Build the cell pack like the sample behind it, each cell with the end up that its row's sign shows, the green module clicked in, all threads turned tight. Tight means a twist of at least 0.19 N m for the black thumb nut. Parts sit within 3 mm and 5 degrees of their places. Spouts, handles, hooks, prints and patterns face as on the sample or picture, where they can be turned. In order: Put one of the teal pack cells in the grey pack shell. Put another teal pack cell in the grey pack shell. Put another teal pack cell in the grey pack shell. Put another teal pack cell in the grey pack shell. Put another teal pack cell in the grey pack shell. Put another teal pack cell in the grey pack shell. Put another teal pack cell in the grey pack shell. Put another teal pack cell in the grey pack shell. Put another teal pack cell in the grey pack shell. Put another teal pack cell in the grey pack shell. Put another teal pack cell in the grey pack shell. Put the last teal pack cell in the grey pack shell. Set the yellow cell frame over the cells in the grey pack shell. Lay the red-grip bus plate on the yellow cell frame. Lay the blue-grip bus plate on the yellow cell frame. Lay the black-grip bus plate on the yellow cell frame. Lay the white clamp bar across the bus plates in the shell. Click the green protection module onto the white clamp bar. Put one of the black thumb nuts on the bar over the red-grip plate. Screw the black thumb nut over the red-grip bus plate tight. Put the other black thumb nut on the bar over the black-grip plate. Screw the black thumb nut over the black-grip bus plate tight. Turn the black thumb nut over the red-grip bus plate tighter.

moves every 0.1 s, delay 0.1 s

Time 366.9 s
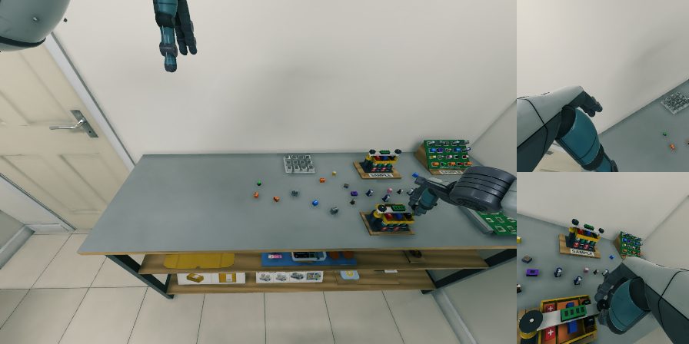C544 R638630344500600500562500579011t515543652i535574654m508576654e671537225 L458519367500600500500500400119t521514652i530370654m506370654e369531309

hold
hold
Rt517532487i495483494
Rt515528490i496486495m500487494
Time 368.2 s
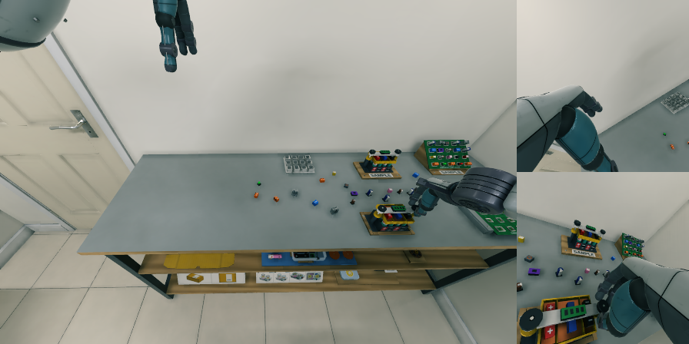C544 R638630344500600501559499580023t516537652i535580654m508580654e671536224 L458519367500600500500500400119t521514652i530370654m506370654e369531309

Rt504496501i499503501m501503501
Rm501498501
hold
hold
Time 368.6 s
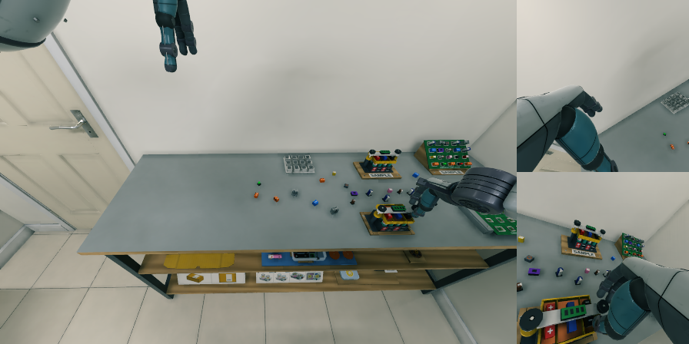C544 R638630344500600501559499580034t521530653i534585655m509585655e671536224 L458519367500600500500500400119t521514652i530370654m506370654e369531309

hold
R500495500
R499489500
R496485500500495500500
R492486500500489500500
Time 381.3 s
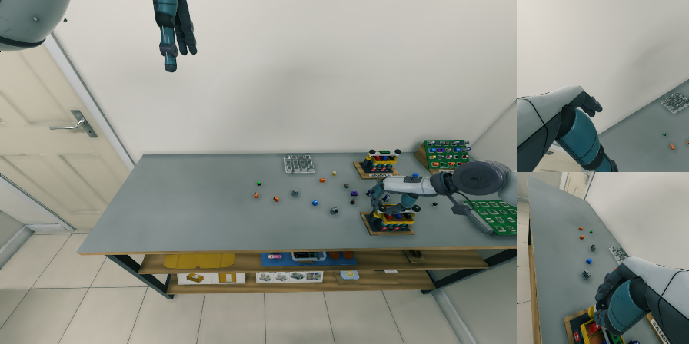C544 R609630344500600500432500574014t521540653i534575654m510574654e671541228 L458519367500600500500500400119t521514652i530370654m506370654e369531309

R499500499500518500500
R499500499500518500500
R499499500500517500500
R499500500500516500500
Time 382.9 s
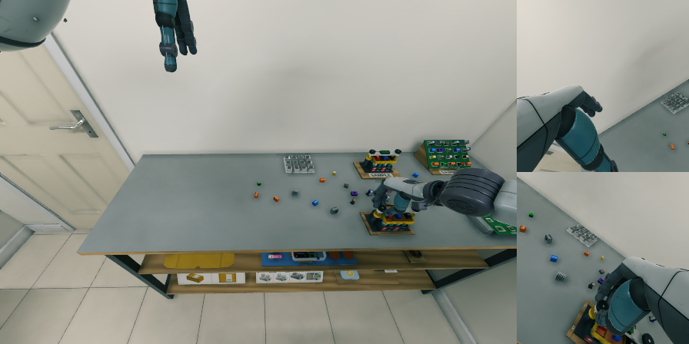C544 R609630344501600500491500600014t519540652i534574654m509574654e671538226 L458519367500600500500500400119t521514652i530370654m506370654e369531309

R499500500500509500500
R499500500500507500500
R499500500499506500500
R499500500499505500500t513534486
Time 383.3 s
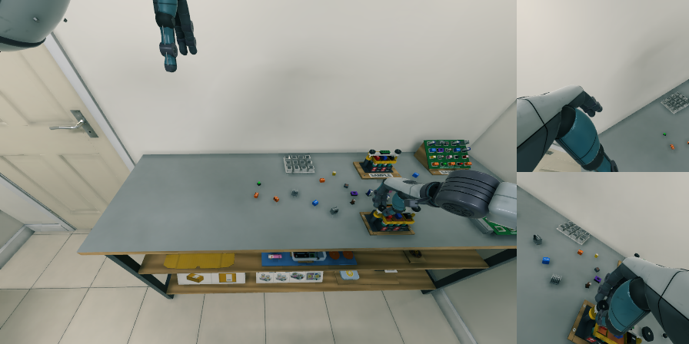C544 R608630344500600501502499600014t518540652i534574654m509575654e671539227 L458519367500600500500500400119t521514652i530370654m506370654e369531309

R499500500499505500500
R499500500499505500500t510527490i498488495m499487494
Rt503509498i499496499m499495498
R500500500500498500500t500499500i500501500m499500500
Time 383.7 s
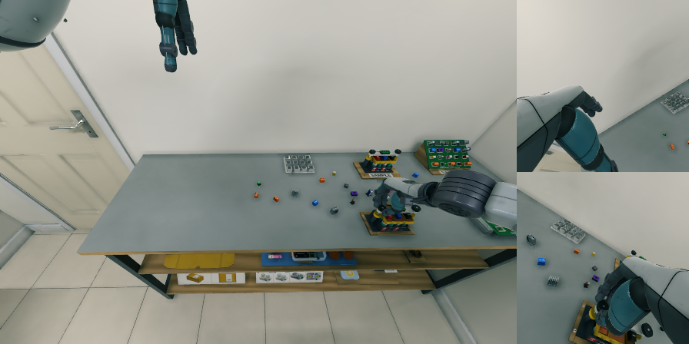C544 R608630344500600501508499600014t518540652i534574654m509575654e671540228 L458519367500600500500500400119t521514652i530370654m506370654e369531309

Rm500501500
Rt501500500i500501500
Rt501500500i500501500m501501500
Rt501498500i500503500m500503500
Rt502494500i499507500m500507500
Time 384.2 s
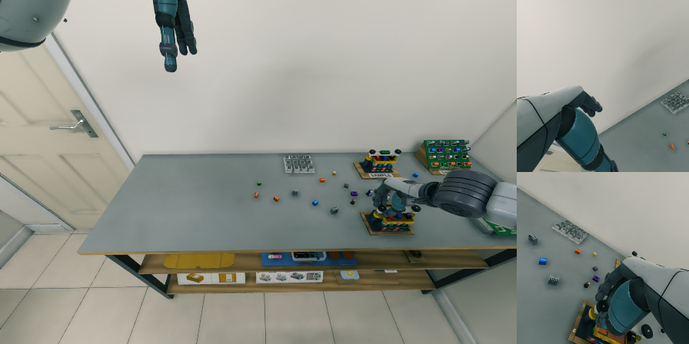C544 R608630344501600501506499600019t518537653i534576655m509577654e671540227 L458519367500600500500500400119t521514652i530370654m506370654e369531309

R499500500500499500500t503493500i499508500m500509500
R500500500500494500500t502496500i500505500m500506500
R501500500500489500500i500502500m500502500
R501500500500485500500t501501500m500499500
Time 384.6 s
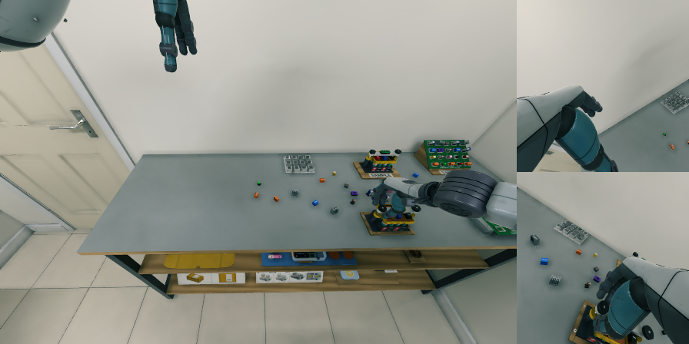C544 R608630344500600501503499600033t520531653i533584655m509585654e671540227 L458519367500600500500500400119t521514652i530370654m506370654e369531309

R501500500500483500500
R501500500500483501500
R501500500500483501500
R501500501499482500500
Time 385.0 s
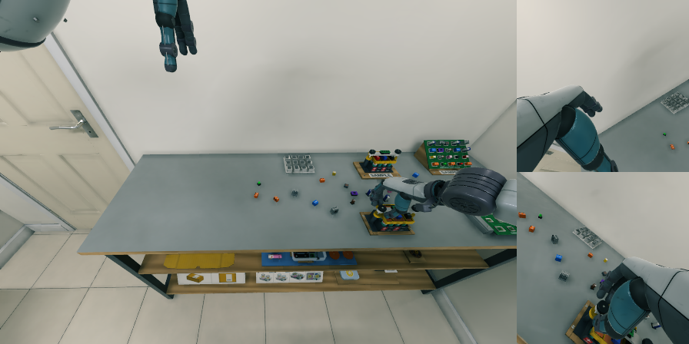C544 R608630344500600501480499598032t521532653i534584655m509584654e671537226 L458519367500600500500500400119t521514652i530370654m506370654e369531309

R500500500499482500500
R500500501500482500500
R501500501500482501500
R500500500500482501500
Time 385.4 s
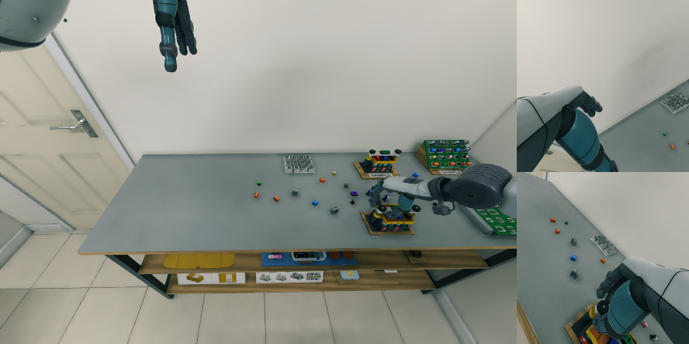C544 R608630344501600500455500589032t521532653i534584655m509584654e671538226 L458519367500600500500500400119t521514652i530370654m506370654e369531309

R500500500500483500500
R500500500500485500500
R500499501499489500500
hold
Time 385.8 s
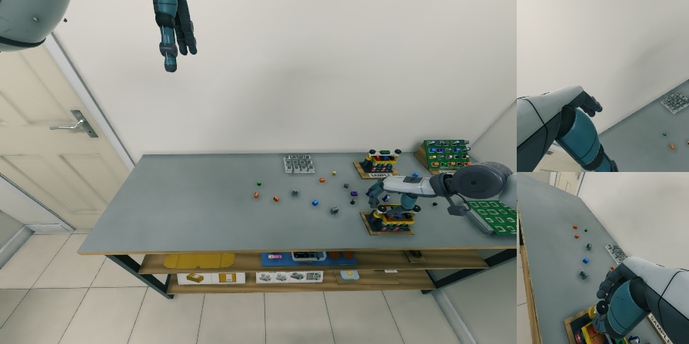C544 R609630344500600500435500576032t521532653i534584655m509584654e671540228 L458519367500600500500500400119t521514652i530370654m506370654e369531309

R500500500500498500500
hold
hold
Rt500502500i500497500m500497500
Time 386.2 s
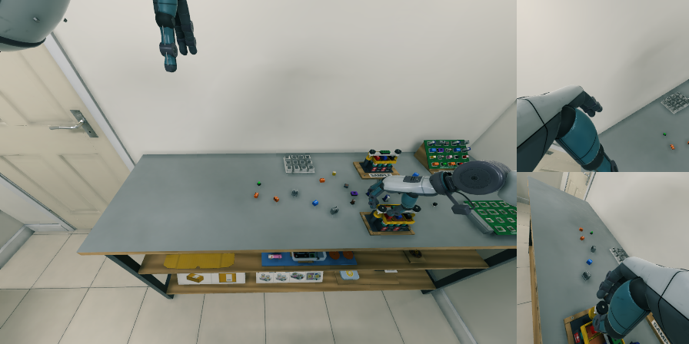C544 R608630344500600500431500573032t521532653i534584655m509584654e671541228 L458519367500600500500500400119t521514652i530370654m506370654e369531309

Rt500505500i500494500m500494500
Rt500508500i500491500m500491500
Rt500510500i500495500m500495500
Rt500502500i500495500m500495500
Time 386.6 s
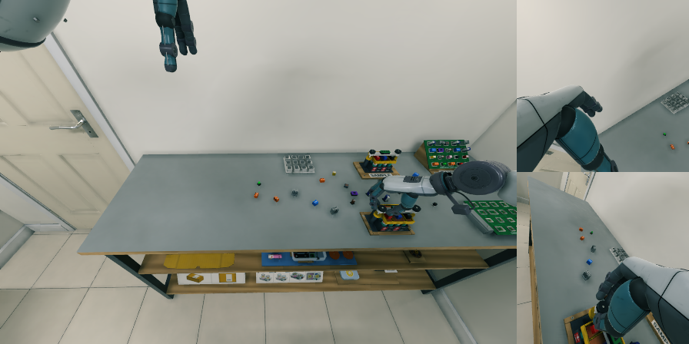C544 R608630344500600500431500573022t521536653i534579655m509579654e671541228 L458519367500600500500500400119t521514652i530370654m506370654e369531309

Rt500503499i500498499m500498499
Rt502518494i498490497m499491496
Rt504533487i497484494m499485492
Rt505539483i497481493m499482491
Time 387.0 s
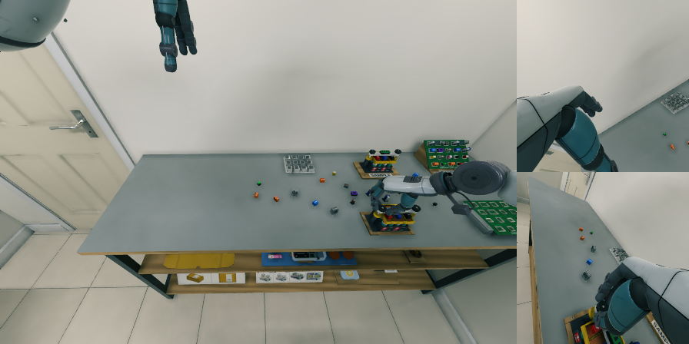C544 R608630344500600500431500573016t522538653i533575654m509575654e671541228 L458519367500600500500500400119t521514652i530370654m506370654e369531309

hold
Rt504538484i497481493m499482492
hold
R500499501500503500500
R500500500500511500500
R500500500500517500500
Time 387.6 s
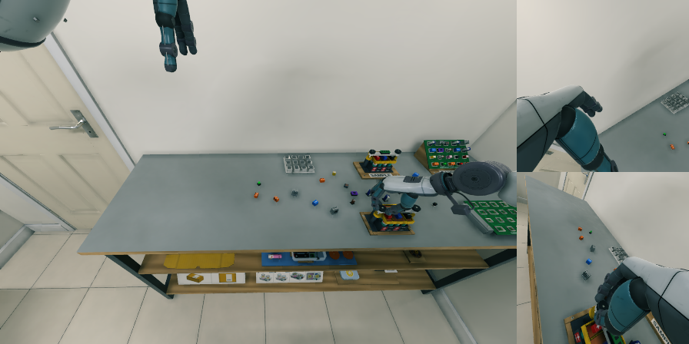C544 R609630344500600500434500575014t522540653i534574654m509575654e671541228 L458519367500600500500500400119t521514652i530370654m506370654e369531309

R500500500500518500500
R499500500500518500500
R500500500500517500500
R500500500500516500500t510537485i497484494
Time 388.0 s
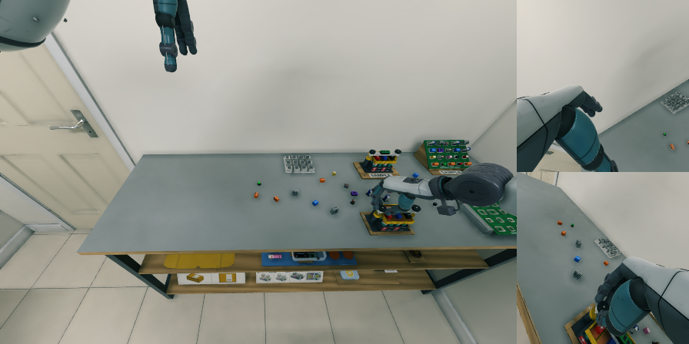C544 R608630344499600500455500589014t517540652i534572654m509576654e671538226 L458519367500600500500500400119t521514652i530370654m506370654e369531309

R500499500500514500500
R500499501500514499500t512535486i497486494
R500499500500514499500t513534486i496487494m498481491
R500499500500512500500t514532487
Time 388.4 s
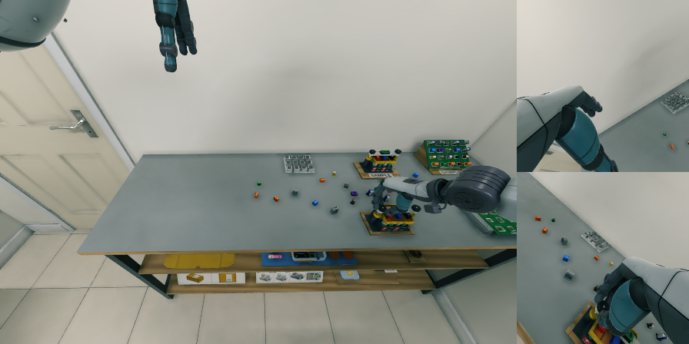C544 R608630344500600500474500596013t515540652i535571654m509576654e671537226 L458519367500600500500500400119t521514652i530370654m506370654e369531309

R500499500500509500500i496487495
R500499500500506500500t516533487m499481491
R500499500500505500500t517535485i497485494m499480490
R500500500500499500500
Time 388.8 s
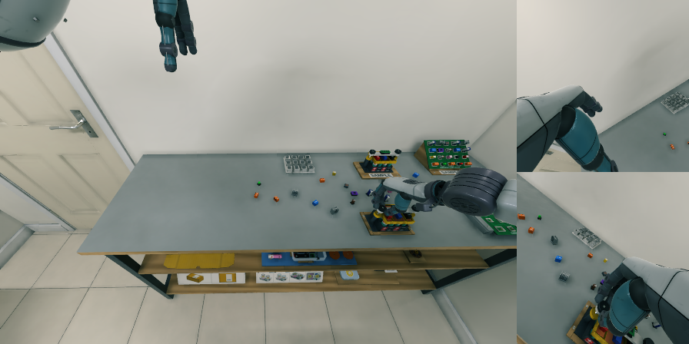C544 R608630344499600501484499599013t514541652i534572654m509576654e671537226 L458519367500600500500500400119t521514652i530370654m506370654e369531309

Rt518535485
hold
Ri496482493m499483492
hold
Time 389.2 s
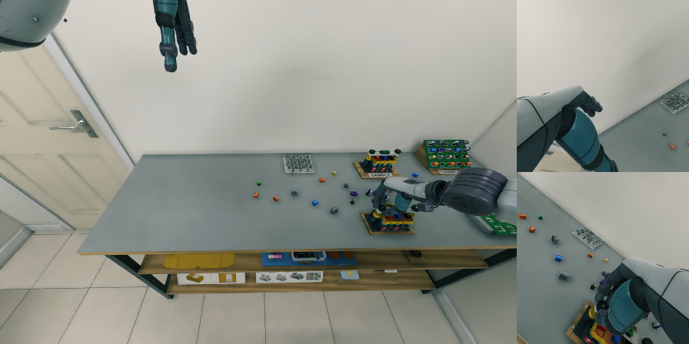C544 R608630344500600501482499598013t520540652i535574654m508574654e671537226 L458519367500600500500500400119t521514652i530370654m506370654e369531309

R499500500500500500500
hold
hold
Ri495481492
Rt507522493i497488496m500490496
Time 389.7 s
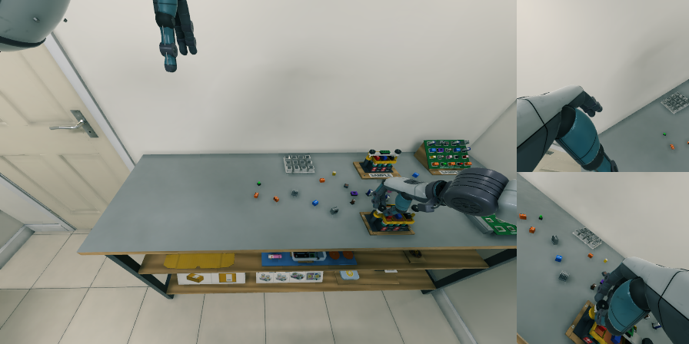C544 R609630344499600501482499598013t521540652i535574654m507574654e671537226 L458519367500600500500500400119t521514652i530370654m506370654e369531309

Rt501504499i499498499m500498499
Rt500499500i501500500m500501500
R499500500i500501500
Rt501500500i500501500m500501500
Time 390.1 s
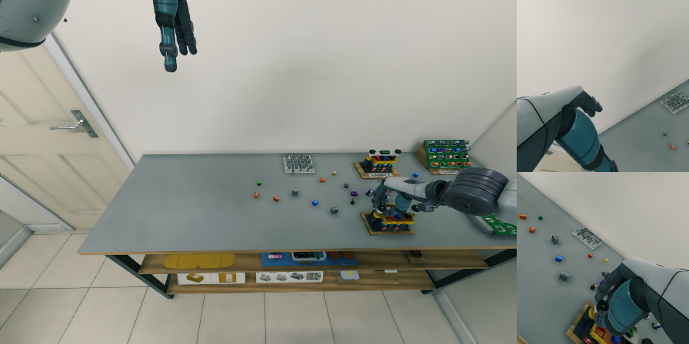C544 R609630344499600501482499598016t520538653i535575654m507575654e671537226 L458519367500600500500500400119t521514652i530370654m506370654e369531309

Rt501500500i500501500m500501500
Rt501497500i500504500m500504500
Rt502493500i500510500m501509500
Rt502491500i499511500m501512500
Rt501495500i498507500m502508500
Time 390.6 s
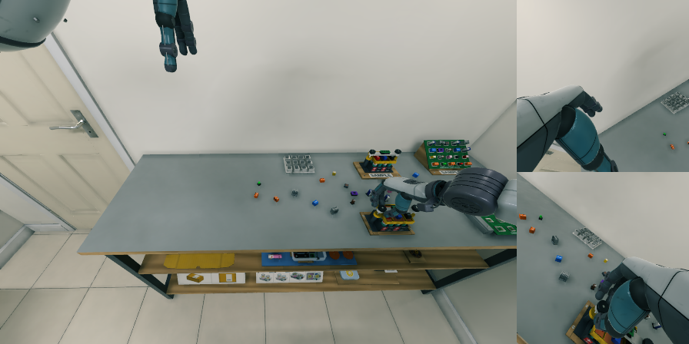C544 R608630344499600501482499598028t521533653i535582655m508581654e671537226 L458519367500600500500500400119t521514652i530370654m506370654e369531309

Ri499502500m501503500
Ri499499500m501499500
R500498500
R499494500
R498487500t500496500i500504500m500504500
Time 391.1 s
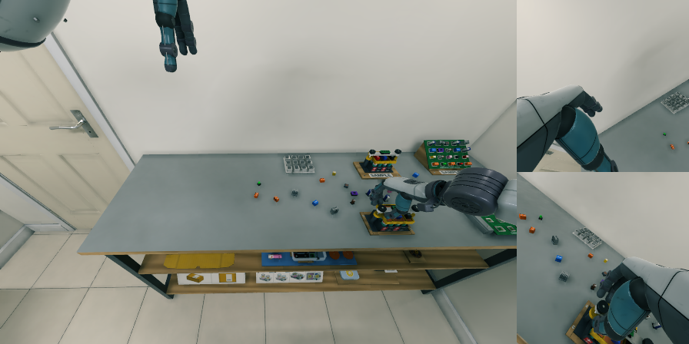C544 R608630344499600501482499598036t522530653i534586655m509586654e671537226 L458519367500600500500500400119t521514652i530370654m506370654e369531309

R499478500t500493500i500508500m500507500
R500470500t500490500i500511500m500510500
R500466500
R500469500i500504500
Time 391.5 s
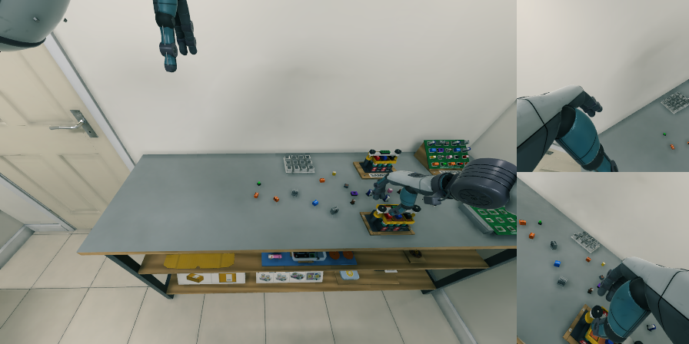C544 R608621344500600501482499598048t522524653i534593655m509592654e671533224 L458519367500600500500500400119t521514652i530370654m506370654e369531309

R500477501m500502500
R500487500
hold
R500499500
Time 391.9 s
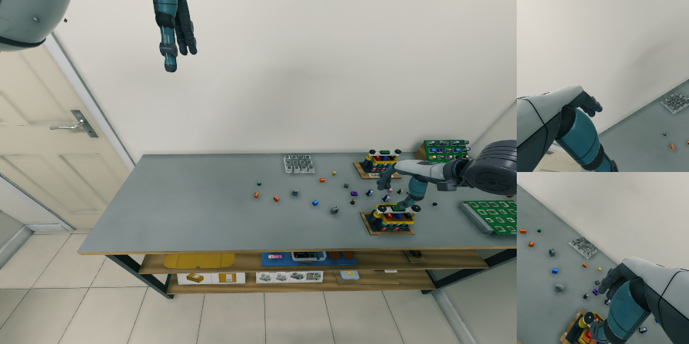C544 R608611344500600501482499598057t522520653i534597655m509597654e671529222 L458519367500600500500500400119t521514652i530370654m506370654e369531309

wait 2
Rt500503500i500497500m500498500
Rt500506500i500494500m500494500
Rt500510500i500491500m500491500
Rt500509500i500495500m500490500
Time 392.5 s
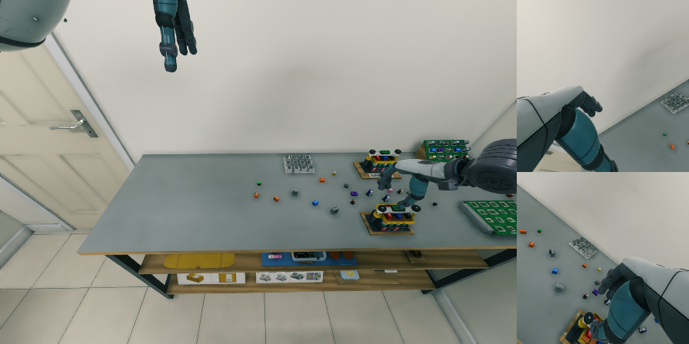C544 R608611344499600501482499598052t522522653i534594655m509595654e671529222 L458519367500600500500500400119t521514652i530370654m506370654e369531309

Rt500502500i500495500m500495500
Rt500501500i500496500m500496500
Rt500502500
hold
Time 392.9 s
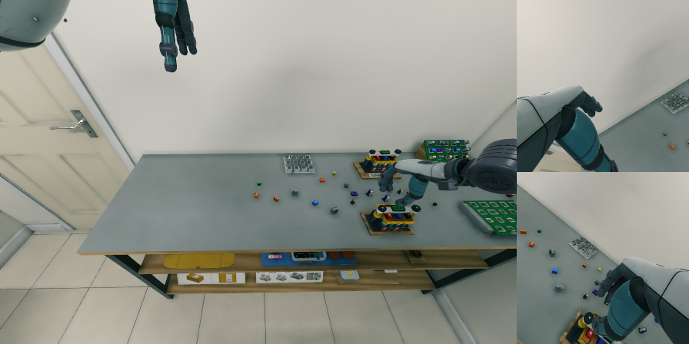C544 R608611344499600501482499598038t522528653i534587655m509586654e671529222 L458519367500600500500500400119t521514652i530370654m506370654e369531309

Rt500499500
Rt500503500i500497500m500497500
R500501500500499500500t500500501i500499500m500500501
R500502500500497500500t500503500i500498500m500499500
R501505500500494500500t499500500i500501500m500502500
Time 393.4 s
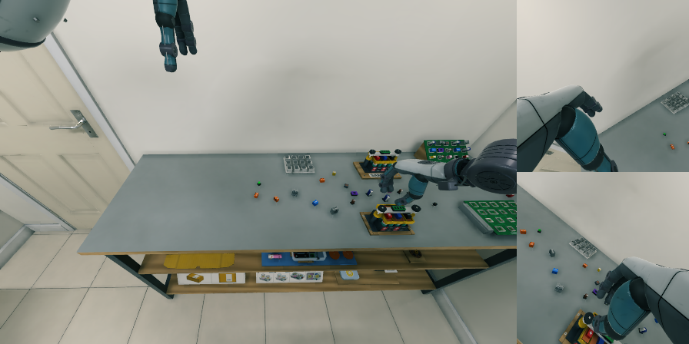C544 R608611344499600501482499598032t522531653i534583655m509583654e671529222 L458519367500600500500500400119t521514652i530370654m506370654e369531309

R501508500500490500500
R501512500500486500500
R501514500500483500500i500501500
R501516500500481500500
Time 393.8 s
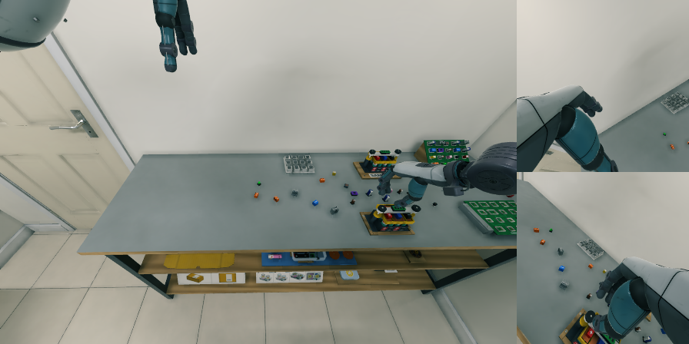C544 R608614344500600501469499595033t521531653i534584655m509585654e671530223 L458519367500600500500500400119t521514652i530370654m506370654e369531309

R501516500499480500500
R501516500499481500500
R501514500500483500500
R501511500500486500500
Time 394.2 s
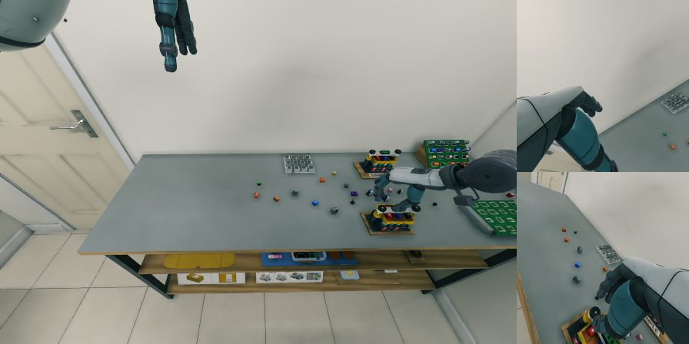C544 R608621344500600500444500583033t521531653i534585655m509585654e671535225 L458519367500600500500500400119t521514652i530370654m506370654e369531309

R500508500500490500500
R500505500500494500500
hold
hold
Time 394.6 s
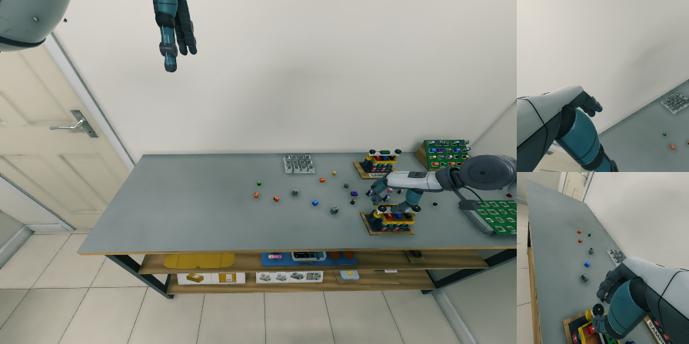C544 R609625344500600500432500573033t521531653i534585655m509585654e671538227 L458519367500600500500500400119t521514652i530370654m506370654e369531309

hold
R500504501
R501509501t501505499i500497499m500497499
R501512501t500501500i500499500m500499500
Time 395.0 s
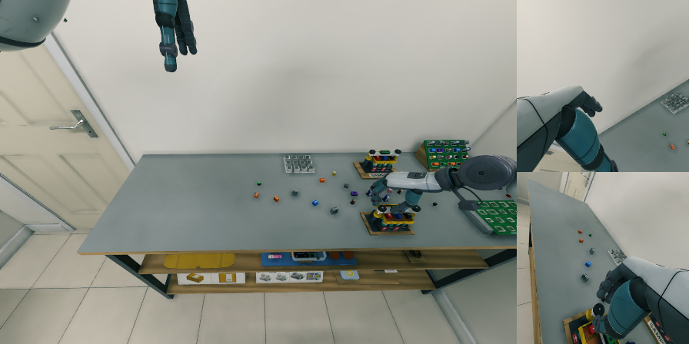C544 R609626344500600500431500573033t521531653i534585655m509585654e671539227 L458519367500600500500500400119t521514652i530370654m506370654e369531309

R500511501500500499500t501505499i500498499m500498499
R500507500t501511498i499495499m499495499
R500503500t500499500i500501500m500500501
Rt499496501i500502501m500501501
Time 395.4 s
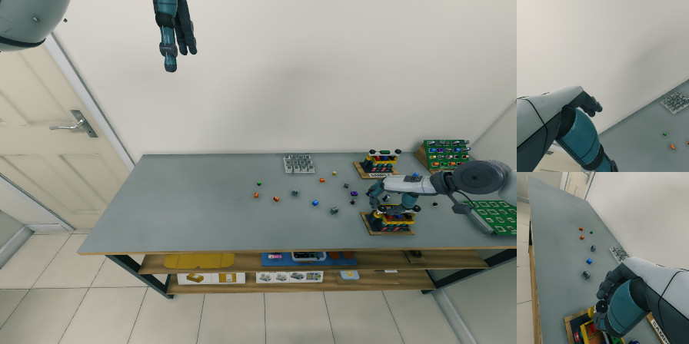C544 R609629344501600500431501573022t522538652i533581653m509581653e671541228 L458519367500600500500500400119t521514652i530370654m506370654e369531309

Ri500502501m500501501
Ri500496501m500496500
Ri500492500m500492500
Rm500495500
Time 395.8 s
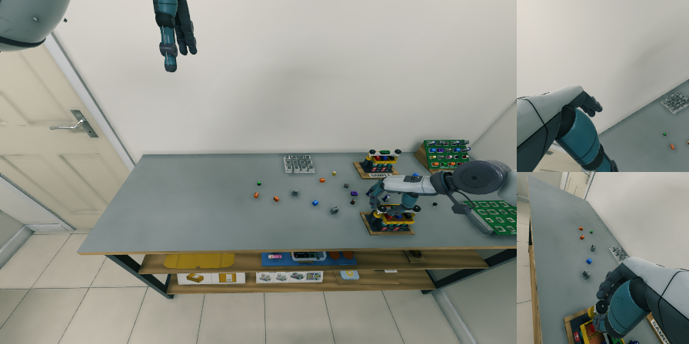C544 R609629344501600500431501573028t521533653i533581655m509580655e671541228 L458519367500600500500500400119t521514652i530370654m506370654e369531309

Ri500494500m500495500
Rt500504499i500498499m500498499
Rt502516496i499493497m500493497
Rt503530491i498486495m499487494
Rt504537485i497481493m499482491
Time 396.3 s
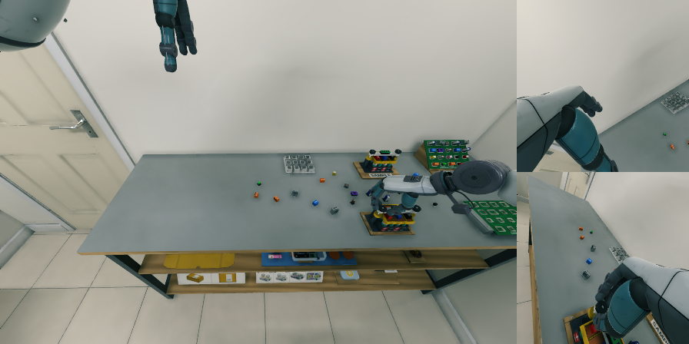C544 R609629344501600500431500573019t521536652i534576654m509575654e671541228 L458519367500600500500500400119t521514652i530370654m506370654e369531309

Rt504533487i497483493m499485492
Rt503527490i497484494m499487494
Rt503526491
Rt503525491i497485495
Rt503524492m499488495
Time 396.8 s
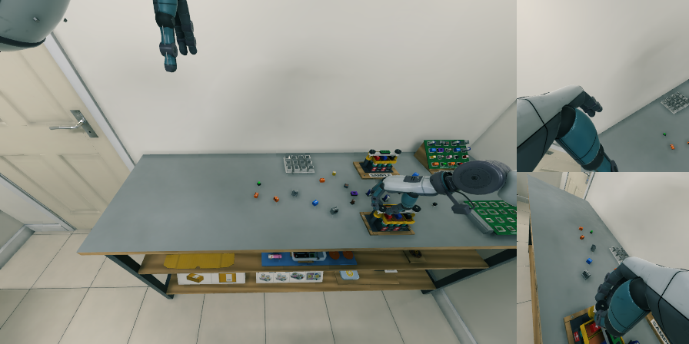C544 R609630344501600500431500573014t522539652i534575654m509573653e671541228 L458519367500600500500500400119t521514652i530370654m506370654e369531309

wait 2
R500500500500505500500
R500500500500511500500
R500500499500514500500
R500500499500513500500
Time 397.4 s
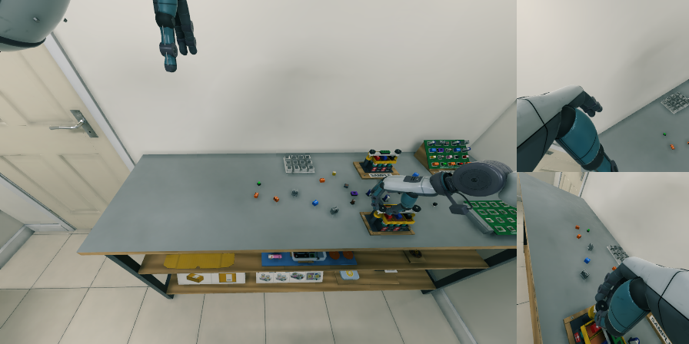C544 R609630344500600500437501578014t520539652i534574654m508572653e671540228 L458519367500600500500500400119t521514652i530370654m506370654e369531309

R500500500500512500500t506529489i497484494m500487494
R500500500500511500500t507533487i496482493m499485493
R500500499500510500500t509536485i496481493m499483492
R500500499501510500500i496481492
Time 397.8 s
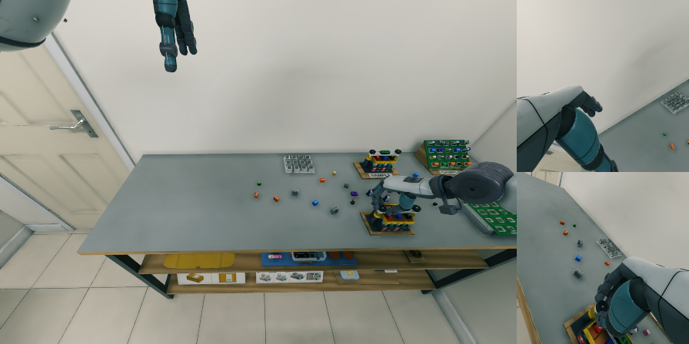C544 R609630344500600499451501587014t517539652i534573654m509573654e671538227 L458519367500600500500500400119t521514652i530370654m506370654e369531309

R500500500501508500500t512536485
R500500500500505500500m499482491
R500500500499504499500
R500500500500504499500
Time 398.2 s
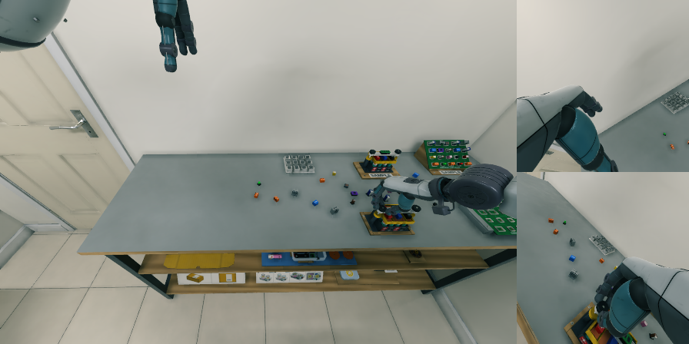C544 R609630344500600500460500592013t515540651i535572654m508574654e671537226 L458519367500600500500500400119t521514652i530370654m506370654e369531309

R500500500500499500500t515536485
hold
hold
hold
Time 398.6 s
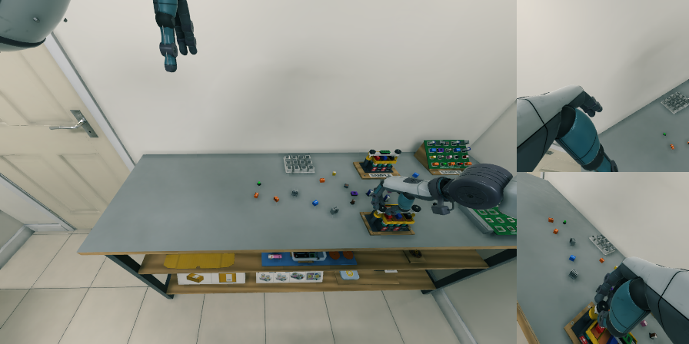C544 R609630344500600500460500592012t515540651i535572654m507573654e671537226 L458519367500600500500500400119t521514652i530370654m506370654e369531309

hold
Rt510523493i497489496m501489495
Rt502504499i499498499m500498499
Rt500499500i500501500m499500500
Rm499500500
Rt501500500i500501500m500500499
Rt501500500m500501500
Rt501497500i500504500m500504500
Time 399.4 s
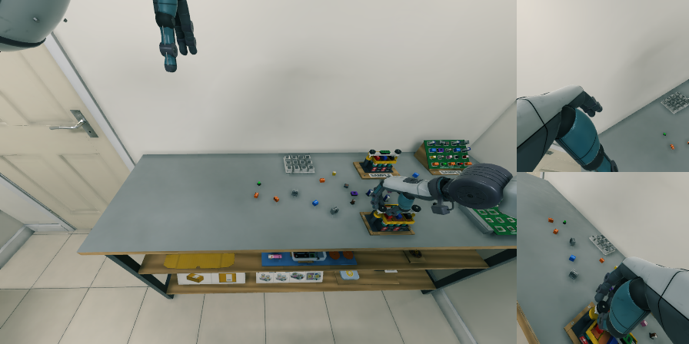C544 R608630344500600500460500592017t514537652i535574654m507575654e671537226 L458519367500600500500500400119t521514652i530370654m506370654e369531309

Rt504492500i500510500m501509500
Rt506490501i500513500m502511500
Rt505495501i499509500m502507500
Rt503499501i499503500
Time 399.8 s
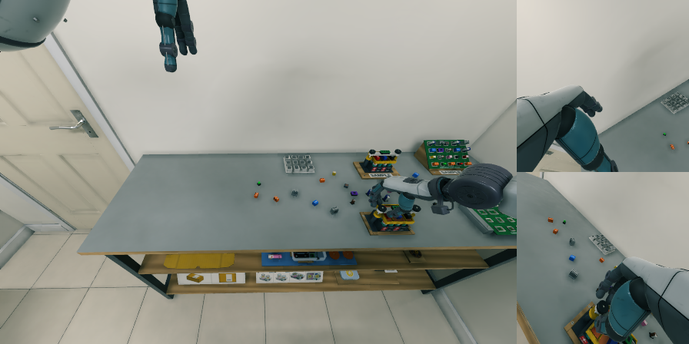C544 R609630344500600500460500592035t519530652i535585654m508585654e671537226 L458519367500600500500500400119t521514652i530370654m506370654e369531309

hold
R500498500
R500494500
R500487500t501496500i500503500m501504500
R500478500t501493500i500507500m501507500
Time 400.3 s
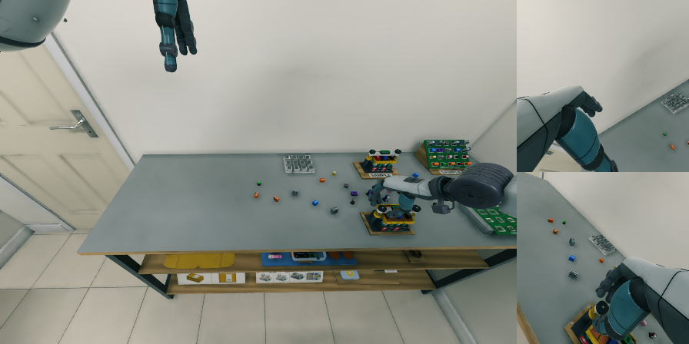C544 R609629344500600500460500592036t521530653i534586654m509586654e671537226 L458519367500600500500500400119t521514652i530370654m506370654e369531309

R500470500t501490500i500510500m500510500
R500466500
R500469500
R500478500
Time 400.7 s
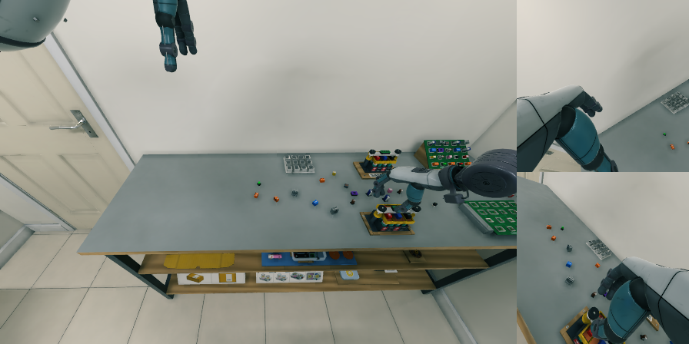C544 R609617344500600500460500592053t522521653i534595654m509595654e671531224 L458519367500600500500500400119t521514652i530370654m506370654e369531309

R501487500
R501495500
hold
hold
